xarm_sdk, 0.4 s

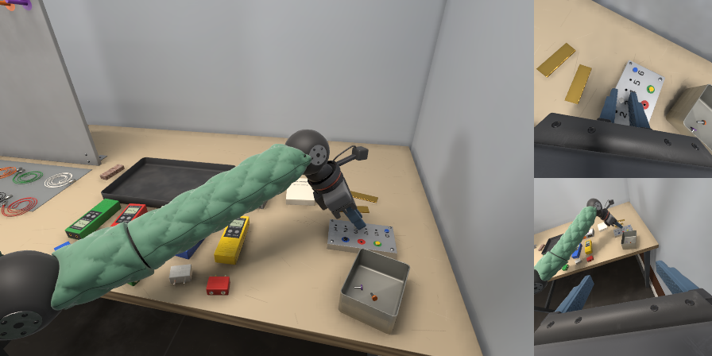R 572 -108 276, 57 66 -49, 74 -67 -2, 110. L 943 320 40, 53 -23 -82, -40 -92 0, 20. Camera 560 -88 479, 33 79 -52, 92 -40 -3
right.set_servo_cartesian([572.2, -108.0, 275.8, -177.2, -60.5, 45.6])
right.set_gripper_position(850)
left.set_servo_cartesian([943.4, 319.9, 40.1, -180.0, -35.2, -23.4])
left.set_gripper_position(155)

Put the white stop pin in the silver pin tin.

right.set_servo_cartesian([572.3, -108.6, 275.6, -177.2, -60.6, 45.6])
left.set_servo_cartesian([942.8, 319.7, 32.1, -180.0, -35.1, -23.4])
